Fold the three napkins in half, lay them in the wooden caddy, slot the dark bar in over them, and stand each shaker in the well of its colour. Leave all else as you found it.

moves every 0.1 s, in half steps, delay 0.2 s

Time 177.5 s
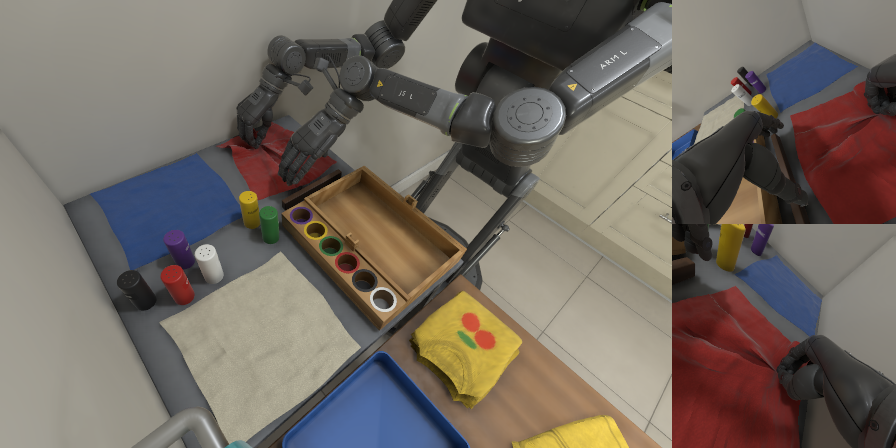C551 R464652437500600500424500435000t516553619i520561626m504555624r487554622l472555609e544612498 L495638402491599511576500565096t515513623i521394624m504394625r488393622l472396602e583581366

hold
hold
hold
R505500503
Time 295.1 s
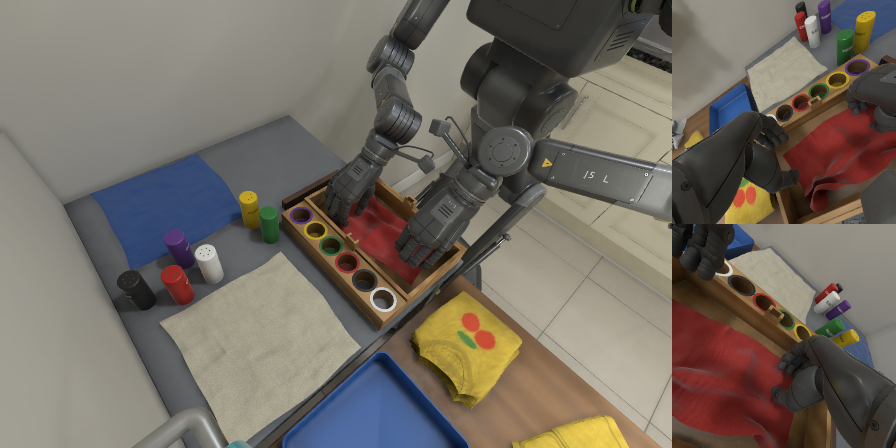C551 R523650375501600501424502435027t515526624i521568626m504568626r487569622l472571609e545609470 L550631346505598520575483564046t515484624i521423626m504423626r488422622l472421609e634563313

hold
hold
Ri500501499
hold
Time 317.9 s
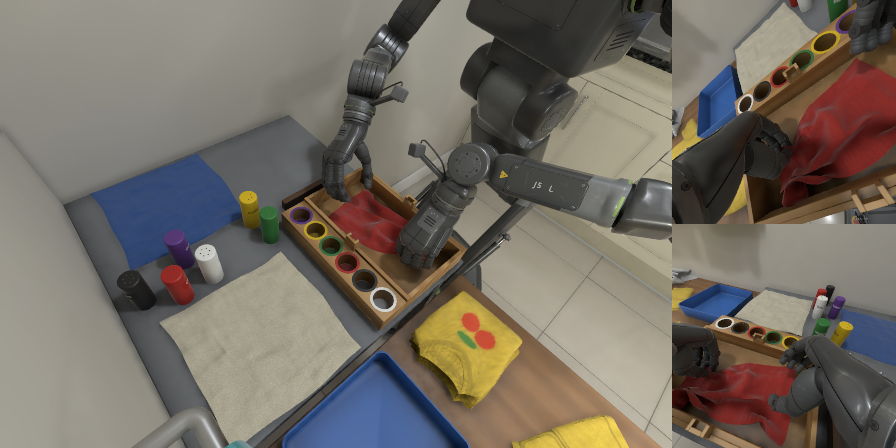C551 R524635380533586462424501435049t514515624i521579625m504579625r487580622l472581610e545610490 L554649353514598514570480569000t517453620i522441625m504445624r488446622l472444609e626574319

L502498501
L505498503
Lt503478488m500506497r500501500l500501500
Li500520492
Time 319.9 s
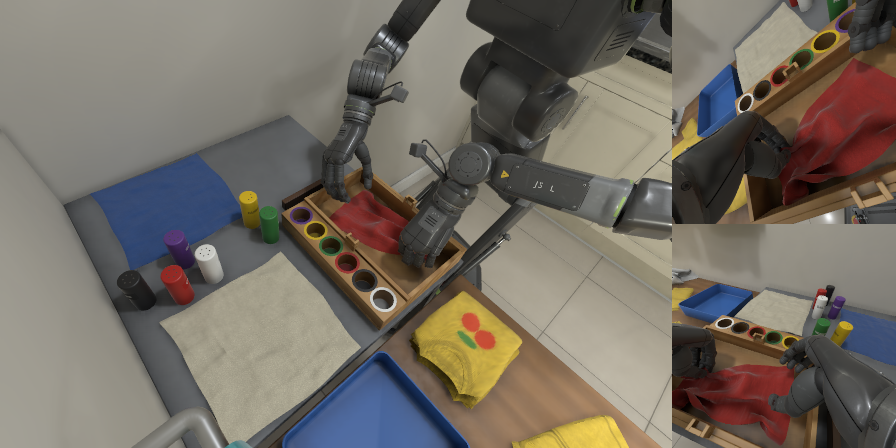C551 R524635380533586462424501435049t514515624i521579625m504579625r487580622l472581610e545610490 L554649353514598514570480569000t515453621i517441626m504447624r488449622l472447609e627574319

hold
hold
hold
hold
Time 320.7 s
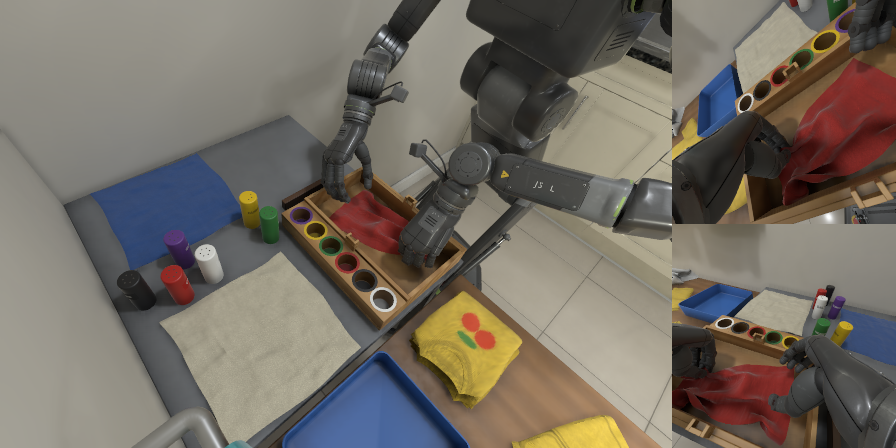C551 R524635380533586462424501435049t514515624i521579625m504579625r487580622l472581610e545610490 L554649353514598514570480569000t515453621i517441626m504447624r488449622l472447609e627574319

L501492503499500502500
L502488501
L502484501500502504500
L502480501500502504500
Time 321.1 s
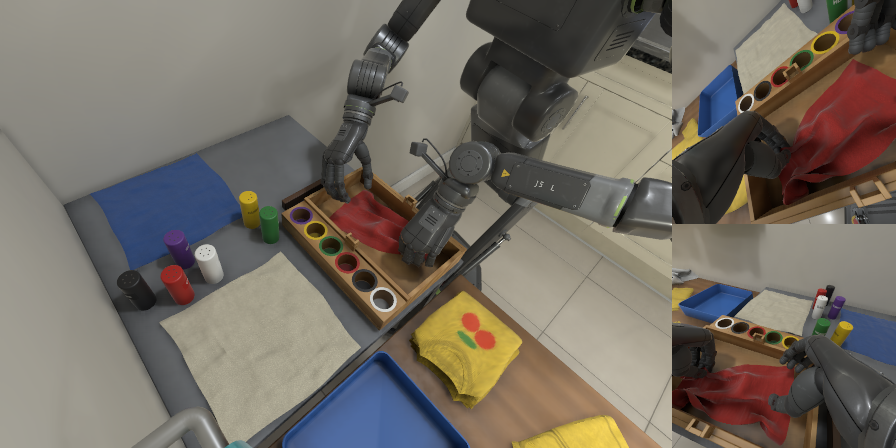C551 R524635380533586462424501435049t514515624i521579625m504579625r487580622l472581610e545610490 L554648353514598514570481569000t515453621i517441626m504447624r488449622l472447609e627574319

L502476501498502506500
L500472500498502506500
L502470501500502507500
L502470501501502510500e514482490
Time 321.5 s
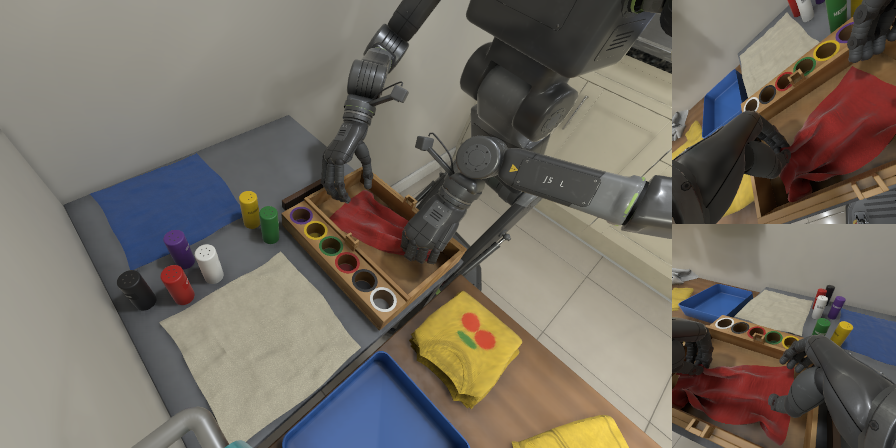C551 R524635380533586462424501435049t514515624i521579625m504579625r487580622l472581610e545610490 L554644353511599513571483568000t515453621i517441626m504447624r488449622l472447609e628573318

L503470499501502510500
L503470499501502510500
L504470500502502508500
L504472500502504508500
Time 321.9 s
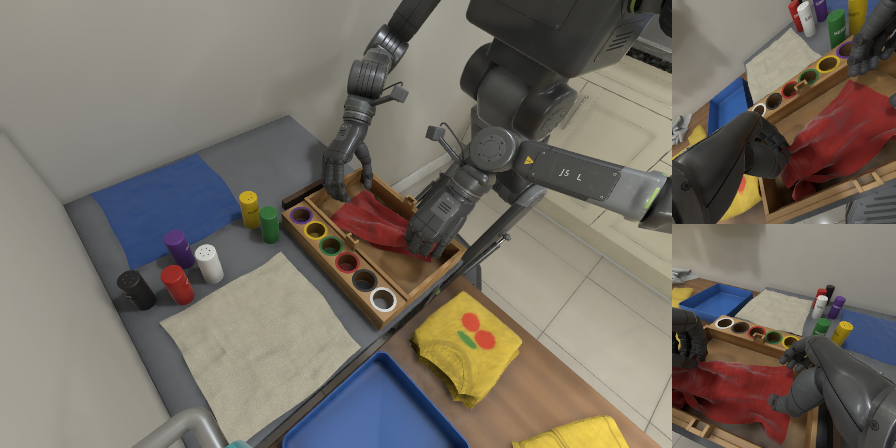C551 R524635380533586462424501435049t514515624i521579625m504579625r487580622l472581610e545611490 L554639352505599513573488567000t515453621i517441626m504447624r488449622l472447609e631570316

L504474498502502508500
L503478499502502508500
L503482499501502506500
L502486501500502504500
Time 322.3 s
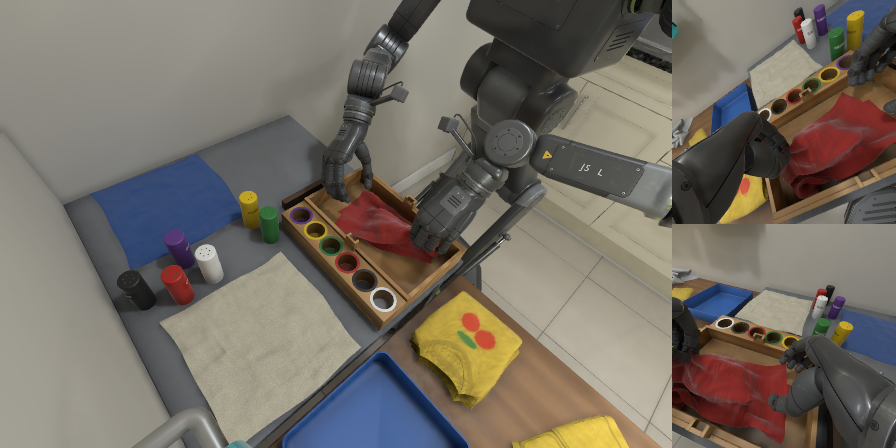C551 R524635380533586462424501435049t514515624i521579625m504579625r487580622l472581610e545611489 L555633352499599515575491566000t515453621i517441626m504447624r488449622l472447609e636567315

hold
hold
L501498503
hold
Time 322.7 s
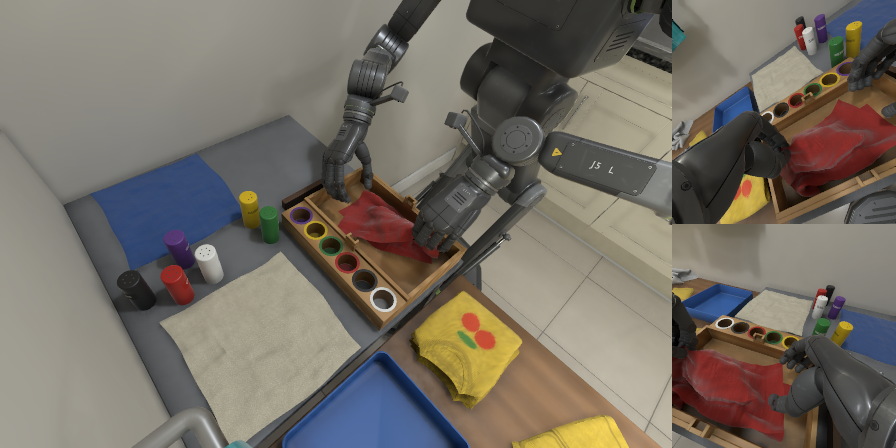C551 R524635380533586462424501435049t514515624i521579625m504579625r487580622l472581610e545611489 L555631352496599515576493565000t515453621i517441626m504447624r488449622l472447609e638566314

hold
hold
hold
hold
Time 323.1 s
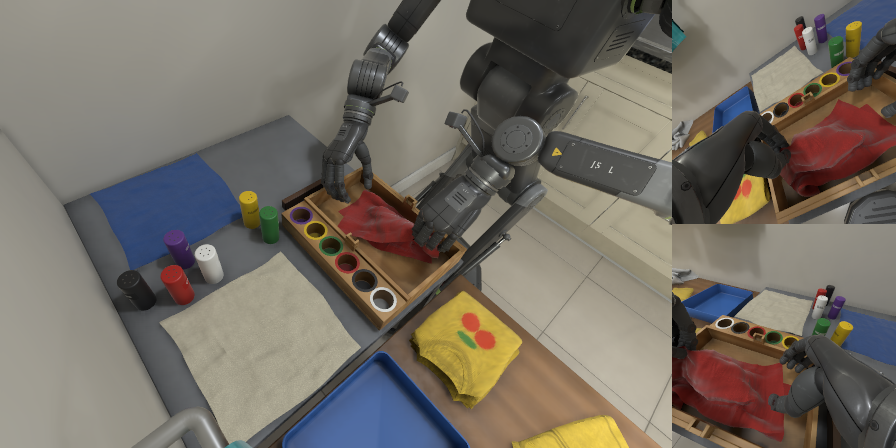C551 R524635380533586462424501435049t514515624i521579625m504579625r487580622l472581610e545611489 L555631352497599515576493565000t515453621i517441626m504447624r488449622l472447609e638566314

hold
hold
hold
hold
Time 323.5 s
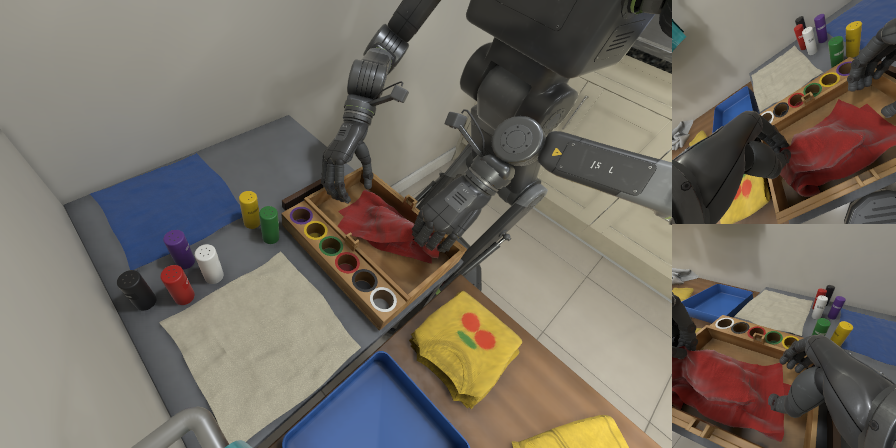C551 R524635380533586462424501435049t514515624i521579625m504579625r487580622l472581610e545611489 L555631352497599515576493565000t515453621i517441626m504447624r488449622l472447609e638566314

hold
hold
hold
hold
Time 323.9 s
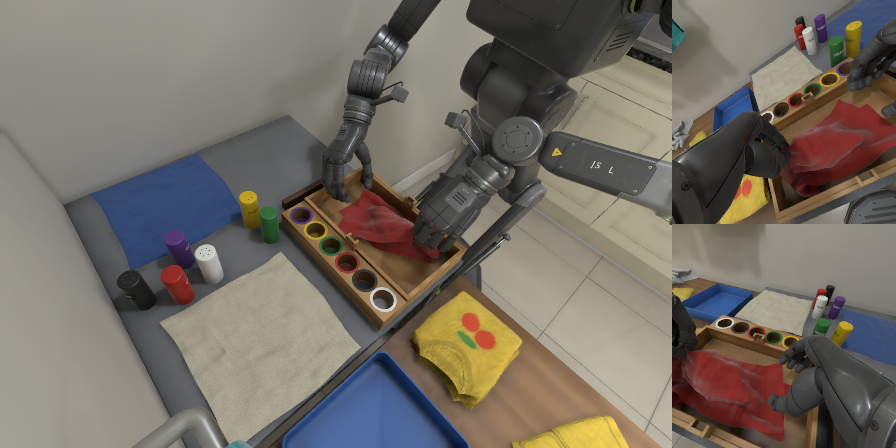C551 R524635380533586462424501435049t514515624i521579625m504579625r487580622l472581610e545611489 L555631352497599515576493565000t515453621i517441626m504447624r488449622l472447609e638566314

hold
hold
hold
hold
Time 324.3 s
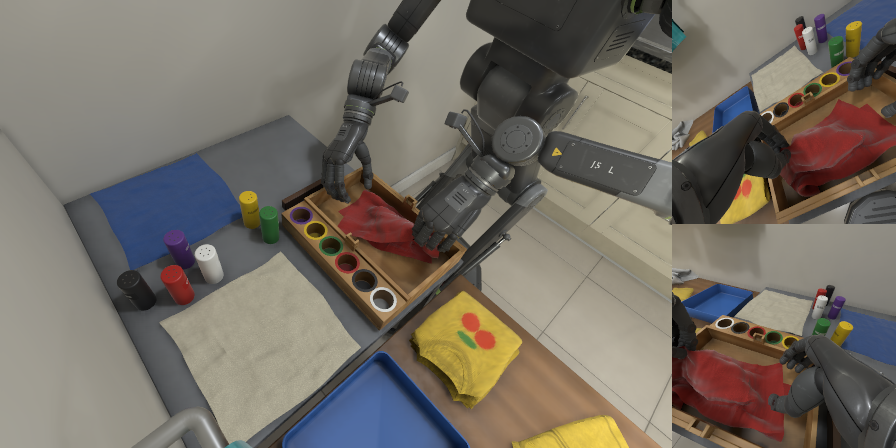C551 R524635380533586462424501435049t514515624i521579625m504579625r487580622l472581610e545611489 L555631352497599515576493565000t515453621i517441626m504447624r488449622l472447609e638566314

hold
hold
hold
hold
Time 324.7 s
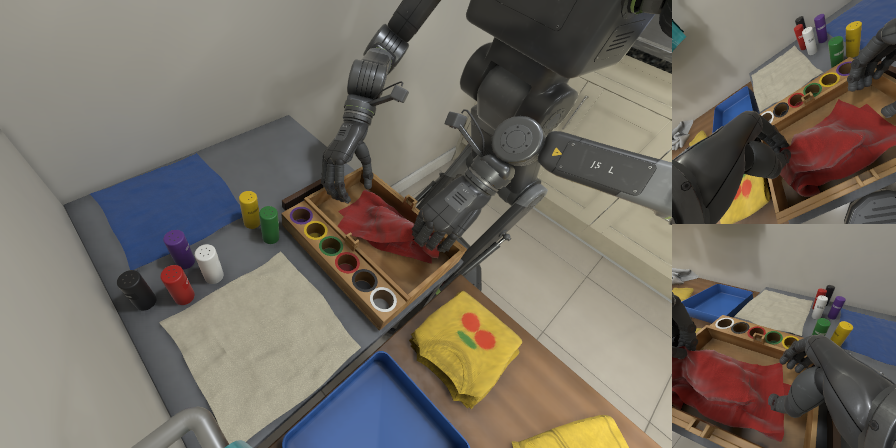C551 R524635380533586462424501435049t514515624i521579625m504579625r487580622l472581610e545611489 L555631352497599515576493565000t515453621i517441626m504447624r488449622l472447609e638566314

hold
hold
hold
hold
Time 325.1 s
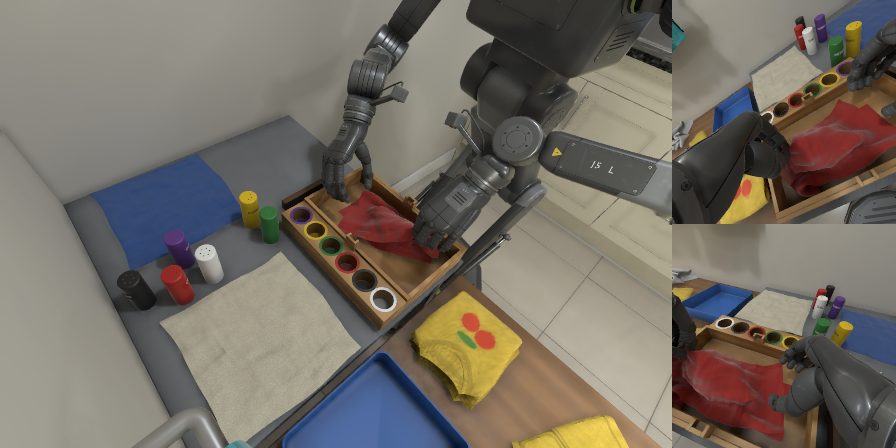C551 R524635380533586462424501435049t514515624i521579625m504579625r487580622l472581610e545611489 L555631352497599515576493565000t515453621i517441626m504447624r488449622l472447609e638566314

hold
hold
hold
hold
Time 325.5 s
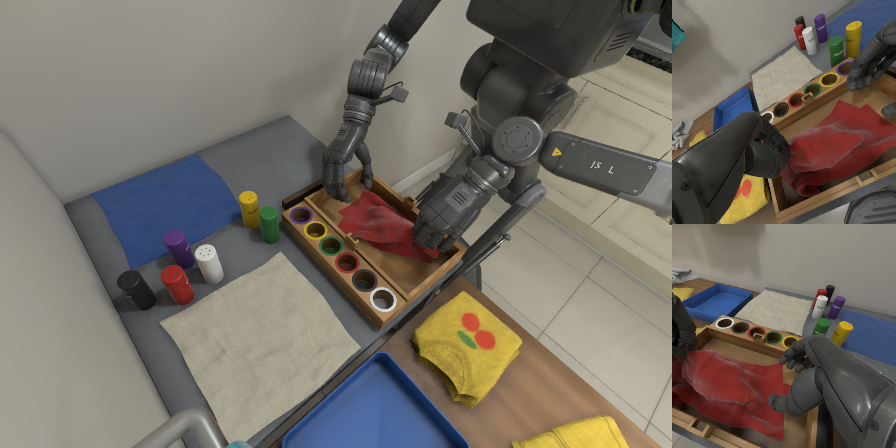C551 R524635380533586462424501435049t514515624i521579625m504579625r487580622l472581610e545611489 L555631352497599515576493565000t515453621i517441626m504447624r488449622l472447609e638566314

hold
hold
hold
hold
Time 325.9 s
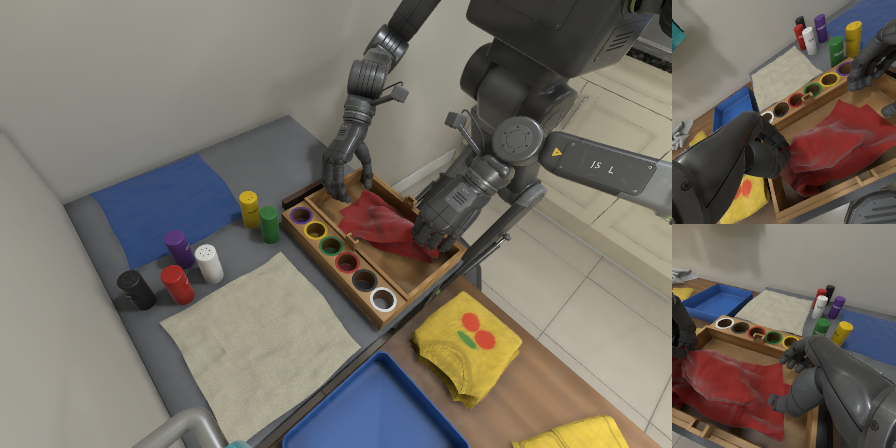C551 R524635380533586462424501435049t514515624i521579625m504579625r487580622l472581610e545611489 L555631352497599515576493565000t515453621i517441626m504447624r488449622l472447609e638566314

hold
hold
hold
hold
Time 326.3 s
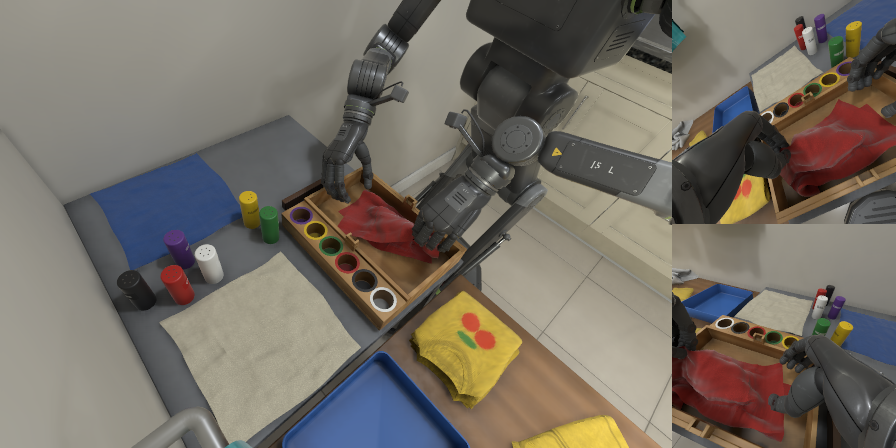C551 R524635380533586462424501435049t514515624i521579625m504579625r487580622l472581610e545611489 L555631352497599515576493565000t515453621i517441626m504447624r488449622l472447609e638566314

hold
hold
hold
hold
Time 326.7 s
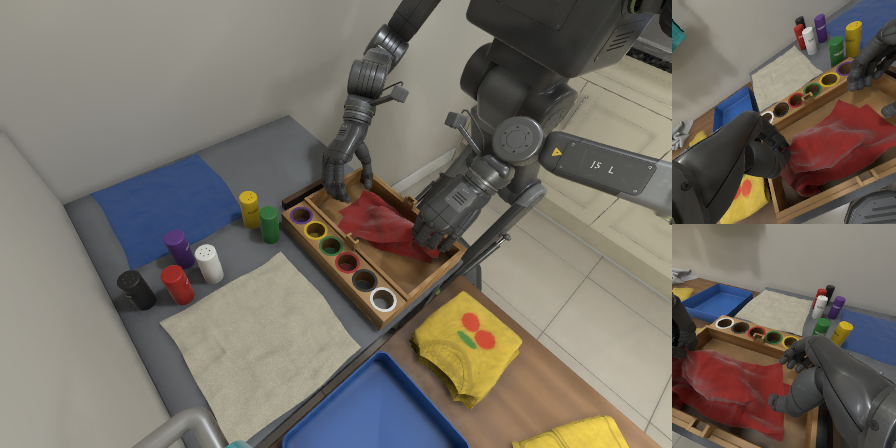C551 R524635380533586462424501435049t514515624i521579625m504579625r487580622l472581610e545611489 L555631352497599515576493565000t515453621i517441626m504447624r488449622l472447609e638566314

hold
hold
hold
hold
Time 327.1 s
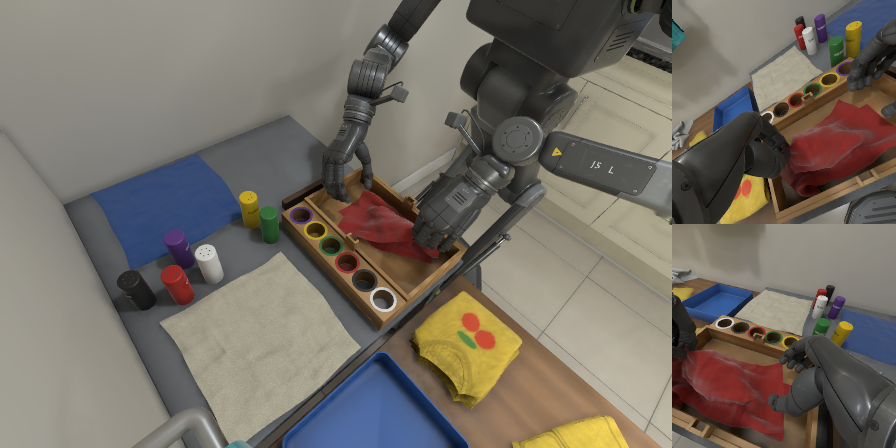C551 R524635380533586462424501435049t514515624i521579625m504579625r487580622l472581610e545611489 L555631352497599515576493565000t515453621i517441626m504447624r488449622l472447609e638566314

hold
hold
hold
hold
